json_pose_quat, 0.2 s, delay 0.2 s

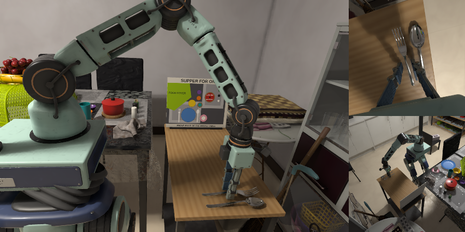R -6 -511 764, 0 1 -100, -100 0 0, 29. Base. Camera -494 -247 1248, 91 -12 -41, -10 -99 6
{"arm": {"position": [-0.006, -0.511, 0.764], "rotation": [0.001, -0.707, 0.707, 0.004], "gripper": 0.029}, "base": [0.000, 0.000, 0.000]}

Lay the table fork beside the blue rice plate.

{"arm": {"gripper": 0.000}}
